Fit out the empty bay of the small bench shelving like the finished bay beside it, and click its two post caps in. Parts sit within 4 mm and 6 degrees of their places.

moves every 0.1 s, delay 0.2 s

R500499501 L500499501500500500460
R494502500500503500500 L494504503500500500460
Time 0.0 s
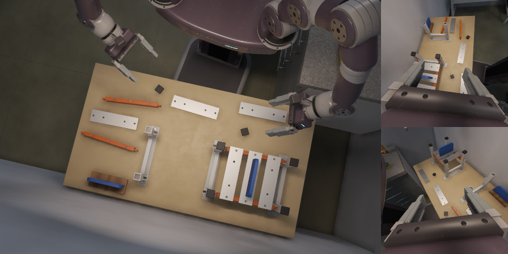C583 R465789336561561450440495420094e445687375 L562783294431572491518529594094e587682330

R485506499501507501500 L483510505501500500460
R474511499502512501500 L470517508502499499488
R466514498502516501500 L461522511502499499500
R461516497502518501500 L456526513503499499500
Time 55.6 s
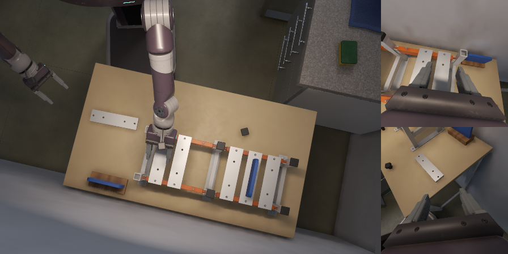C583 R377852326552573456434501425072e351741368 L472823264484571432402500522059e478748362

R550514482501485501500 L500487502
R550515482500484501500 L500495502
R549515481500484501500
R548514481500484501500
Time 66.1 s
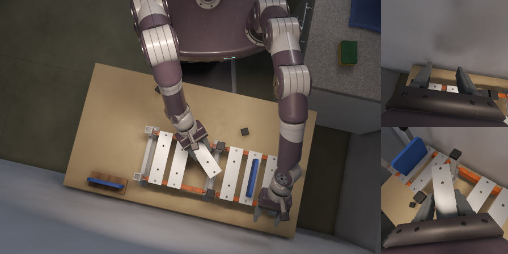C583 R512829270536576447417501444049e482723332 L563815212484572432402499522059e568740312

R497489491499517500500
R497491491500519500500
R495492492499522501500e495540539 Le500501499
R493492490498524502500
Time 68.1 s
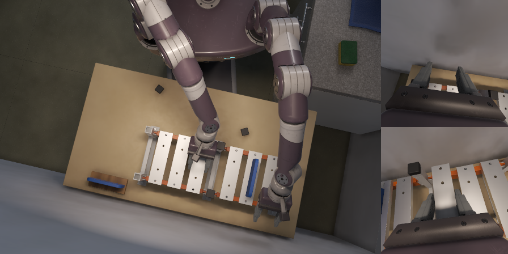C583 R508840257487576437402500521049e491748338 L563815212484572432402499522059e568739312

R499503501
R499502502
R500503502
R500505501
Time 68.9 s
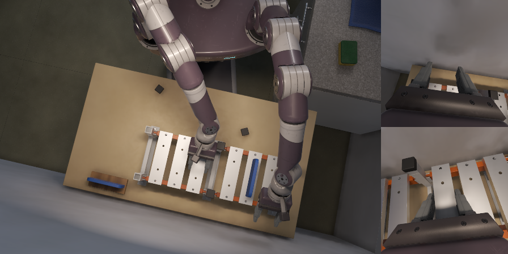C583 R508845257487577438402501522049e491752336 L563815212484572432402499522059e568739312

hold
hold
R499501501500500500510
hold
hold
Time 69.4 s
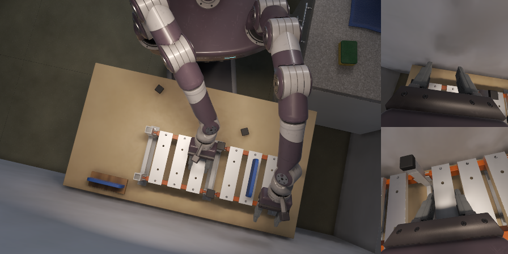C583 R508846257487577437402501522049e492753336 L563815212484572432402499522059e568739312

hold
R499492501
R496480501500501500500
R487475499500506500483
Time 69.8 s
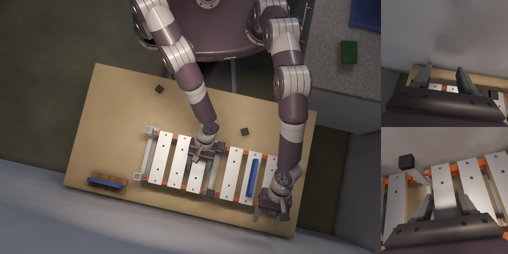C583 R508846257487577438402501522059e492753336 L563815212484572432402499522059e568739312

R473479497500513500500
R463484495500517500500
R460486494500519500500
R459486494500519500500
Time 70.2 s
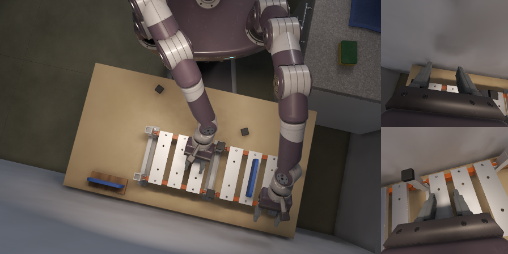C583 R502838256481577439405501531042e490747337 L563815212484572432402499522059e568739312

R460488495500519500500
R460490496500519501500
R459492496500520501500
R460494496500520501500
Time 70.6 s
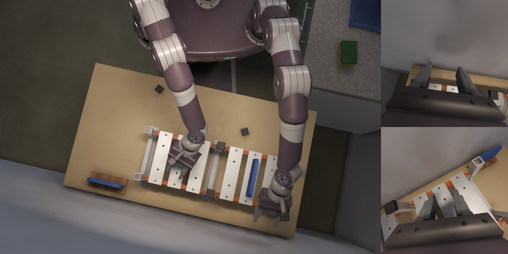C583 R485832253466577446417502555042e486743334 L563815212484572432402499522059e568739312

R460496496500519500500
R460497496499519500500
R461498496499519501500
R461500496500519501500
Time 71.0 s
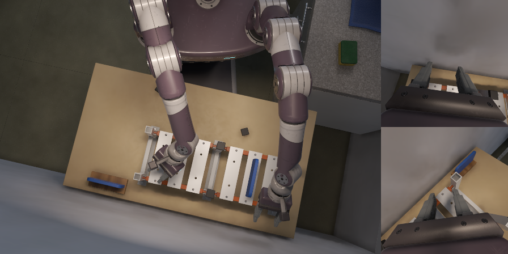C583 R468830250452577459436501577042e482744328 L563815212484572432402499522059e568739312

R462501496500519500500
R462504496500519500500
R462507497499518501500
R462511497499518501500
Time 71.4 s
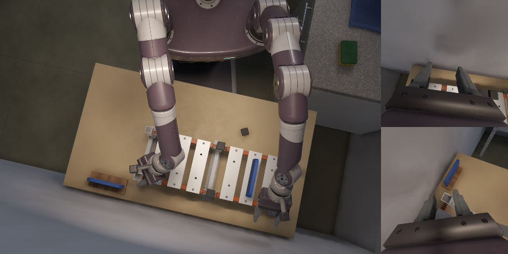C583 R452830248442577474460501592042e477748321 L563815212484572432402499522059e568739312

R462515497499519500500
R462518496500519500500
R463521496500518501500
R464524496499518501500
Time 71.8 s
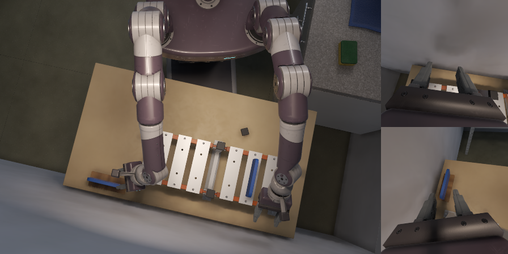C583 R435835246437577491487501599042e471756312 L563815212484572432402499522059e568739312

R465524496499518500500
R473524498499514500500
R486524500499507501500
R495517501
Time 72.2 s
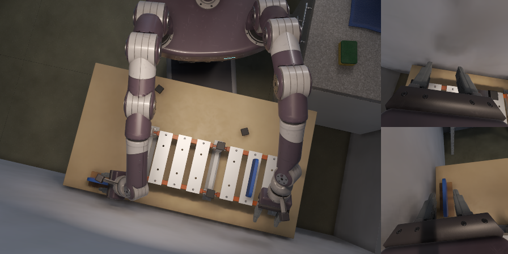C583 R419845243437577509515501599042e462773302 L563815212484572432402499522059e568739312

R499508501
hold
R501499501500500500500
hold
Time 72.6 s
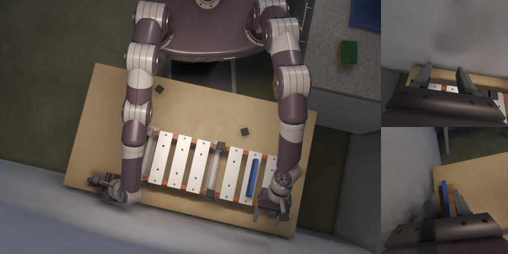C583 R415853243437577513522501598042e460783300 L562815212484572432402499522059e568739312

hold
R501506502
R501513502501500500500
R501515502
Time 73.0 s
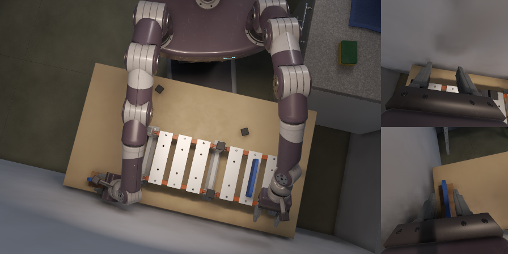C583 R415853243438577513522501598042e460783300 L562815212484572432402499522059e568739312

R501513501e500512496
R500507501e500506497
Re500503498
hold
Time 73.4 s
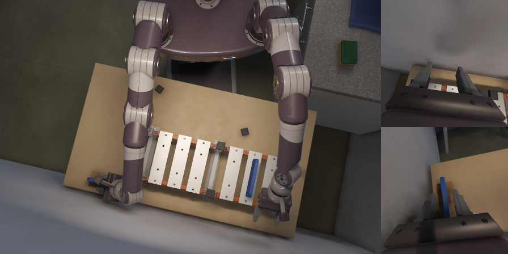C583 R416859243438577514522500598042e460788299 L563815212484572432402499522059e568739312

R501499502500500500460
R501499502500500500460
R500499501500500500463
hold
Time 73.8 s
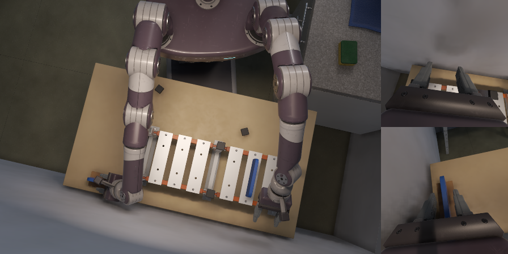C583 R416860243438577514522500598037e460789298 L563815212484572432402499522059e568739312

R500498502
R501492502
R501486502
R501481502
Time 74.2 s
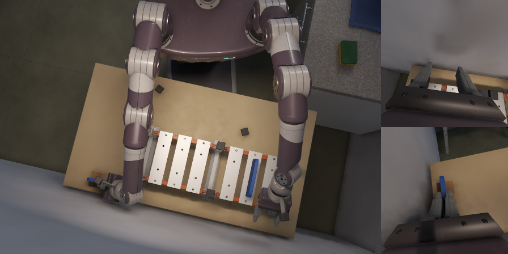C583 R416860243438577514522500598011e460789298 L563815212484572432402499522059e568739312

R500479502
R500479502
R500483502
R501489501
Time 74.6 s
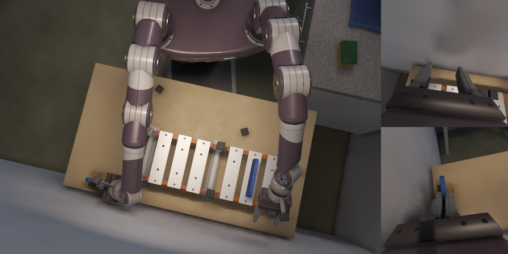C583 R416853243438577514522500598011e460783299 L563815212484572432402499522059e568739312

hold
hold
R500499502
hold
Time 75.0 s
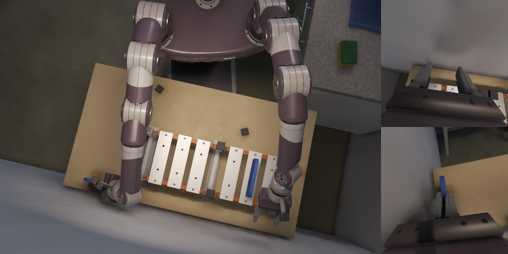C583 R416849243438577514522500598011e460779299 L563815212484572432402499522059e568739312

R501497503500499500500
R506491507500495500500
R512484513500491500500
R519476520500486500500
R523470525500483500500
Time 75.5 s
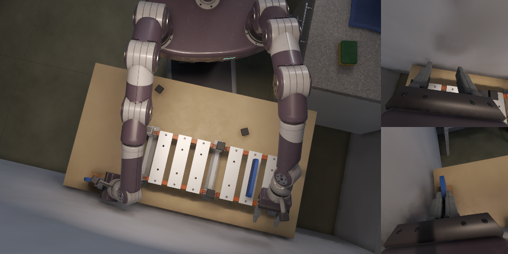C583 R416847244437577512519500598011e461775300 L562815212484572432402499522059e568739312

R525468527501482500500
R526469527501481500500
R526471526501481500500
R526471525501481500500
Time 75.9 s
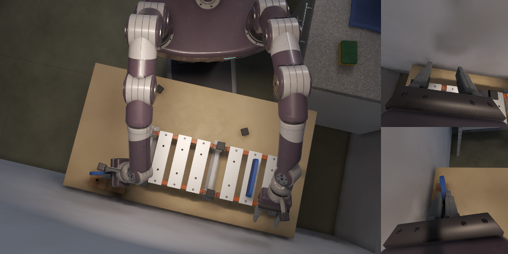C583 R426836253436577496494501600011e466753313 L563815212484572432402499522059e568739312

R527473522502481499500
R529476519502481499500
R530480514501481500500
R531484510500480500500e507480526
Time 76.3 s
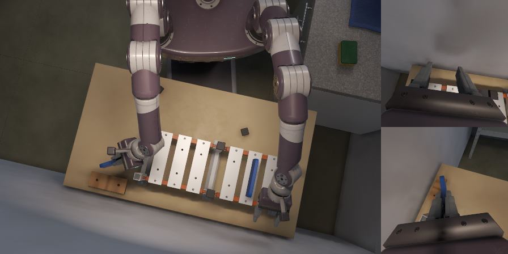C583 R437824264440577478466500594011e471737330 L563815212484572432402499522059e568740312

R533487506500480500500e507479517 Le500500498
R535490503501480499500e507481511 Le500502499
R536494500501481499500
R536497496500481500500
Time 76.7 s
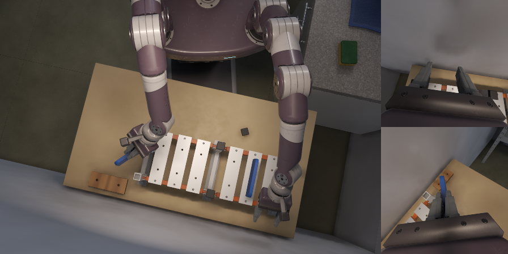C583 R451817268449577461440500580011e474727342 L563815212484572432402499522059e568739312

R538500493500480500500
R540502491500479499500
R540503490500480499500
R540503490500480500500
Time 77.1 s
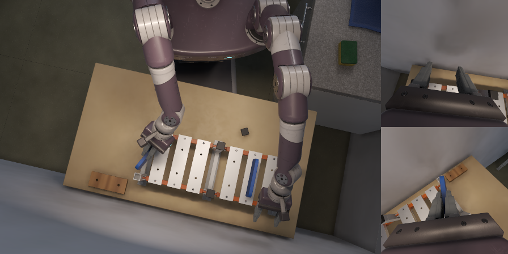C583 R466817267462577449420499559011e477725346 L563815212484572432402499522059e568740312

R539503490500480500500
R536505491500482499500
R526511494500487499500
R514516497500493499500
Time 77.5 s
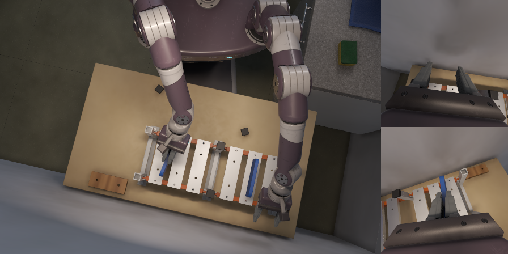C583 R483819263478578441406499534011e480726345 L563815212484572432402499522059e568740312

R505512499
R501503500499499500500
hold
R500499501500500500500
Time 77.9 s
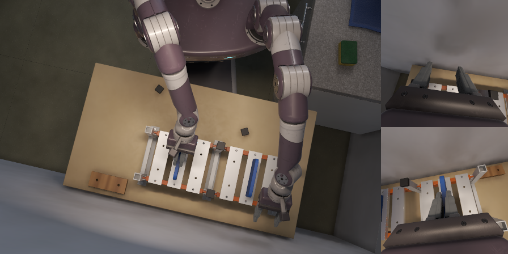C583 R491824261486578439402500522011e482730342 L563815212484572432402499522059e568740312

hold
R499499500
hold
R499501501499500500500
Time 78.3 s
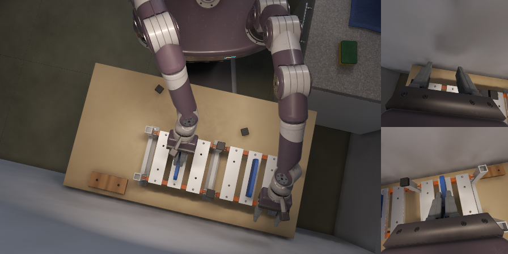C583 R491824261486578439402500521011e482730342 L563815212484572432402499522059e568740312

R499503501498500500500
R500503500
R500502501
R500503501
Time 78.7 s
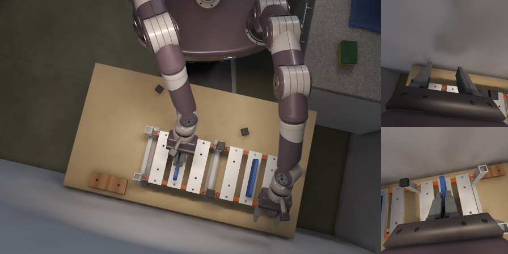C583 R491825261486577438402500521011e481731343 L563815212484572432402499522059e568740312

R499504501
R499506501
R500506501
R500506502
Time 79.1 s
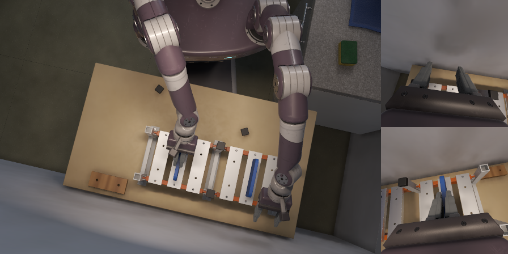C583 R491827261486577438402500521011e482733342 L563815212484572432402499522059e568740312

R500504501
hold
hold
R499501501500501500521
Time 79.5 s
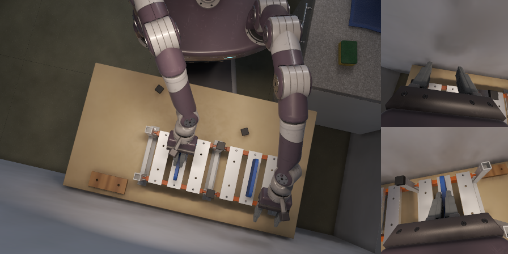C583 R491829261486577438402500521011e482735342 L563815212484572432402499522059e568740312

hold
R500500501
hold
R500496502
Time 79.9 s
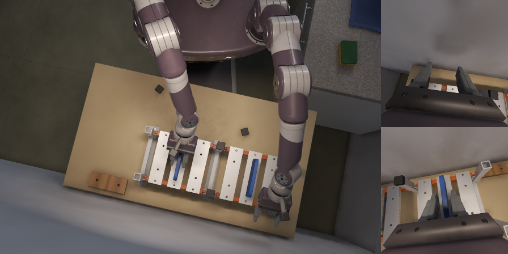C583 R491830261486577438402500522032e482735341 L563815212484572432402499522059e568740312

R502486503500499500500
R507476504500498500520
R523474511500495500500e505478509 Le500502499
R539479519500492500500e511479509 Le500503500
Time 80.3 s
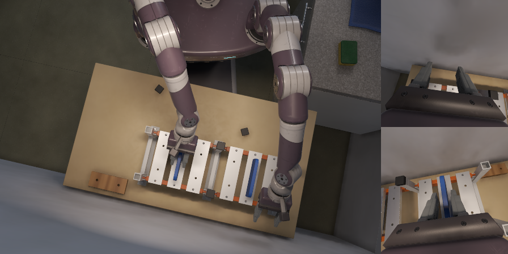C583 R491828261486577438402500521032e482733342 L563815212484572432402499522059e568740312

R549487523500490500500e515485509 Le500503500
R552495525500490500500e516493508 Le500503500
R552500525500489500500
R552502525500489499500
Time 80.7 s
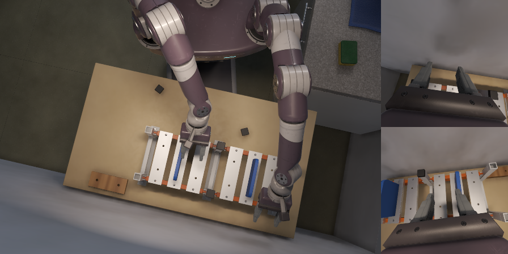C583 R506819268493577436401500511052e486725347 L563815212484572432402499522059e568740313

R550509525501489499500
R549517525501489499500
R544527522500491499500
R538536519500492500500
